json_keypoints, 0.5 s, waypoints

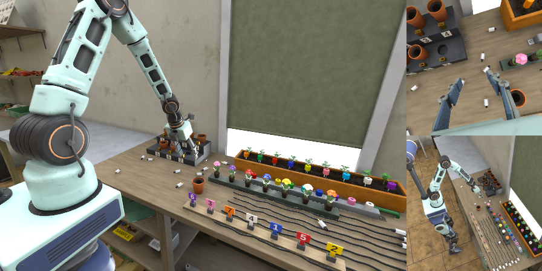R 528 -9 121, 38 1 -92, 2 -100 0, 71. Base. Camera -146 -483 516, 81 47 -35, 50 -87 -1
{"arm": {"points": [482.0, -10.5, 231.4, 527.3, 36.0, 120.8, 528.8, -54.7, 120.4]}, "base": [0.0, 0.0, 0.000]}

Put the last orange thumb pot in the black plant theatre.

{"arm": {"points": [394.2, -120.7, 206.4, 444.3, -74.5, 97.7, 445.1, -165.1, 97.3]}}
